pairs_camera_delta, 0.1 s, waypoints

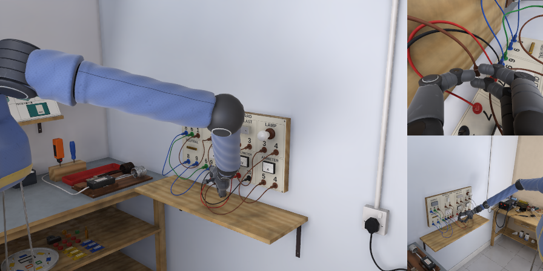R 63 218 1923, -11 30 95, -25 -93 27, 0, tips 0 -11 159, 15 15 161, -15 1 158. Base. Camera 1577, -1 -97 -24

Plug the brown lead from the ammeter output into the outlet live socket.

position x=+11 y=+4 z=+12 rotation rx=+0.0 ry=+0.3 rz=-0.1 grip=+1 thumb thumb_x=+0 thumb_y=+13 thumb_z=-9 index index_x=+0 index_y=-14 index_z=-8 middle middle_x=+0 middle_y=-5 middle_z=-4 | base forward=+0 left=+0 turn_left=+0.0
